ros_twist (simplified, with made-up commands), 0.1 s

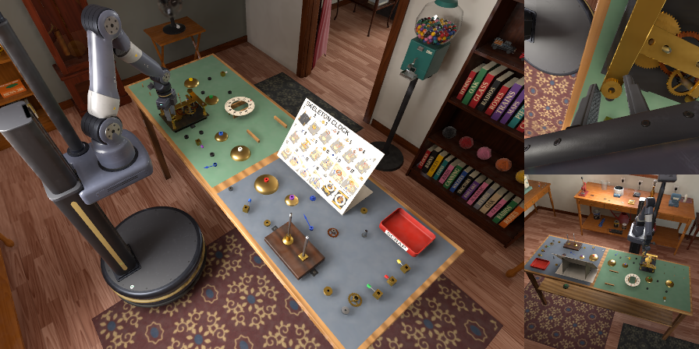R 368 152 106, -1 0 -100, 77 63 -1, 34. Base. Camera 1 -1084 1099, 38 52 -77, 80 -60 -1

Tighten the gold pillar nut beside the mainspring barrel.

twist: {linear: {x: 0.004, y: 0.003, z: 0.000}, angular: {x: 0.08, y: 0.00, z: 1.94}}
gripper: {position: 0.034}
cmd_vel: {linear: {x: 0.000, y: 0.000}, angular: {z: 0.00}}
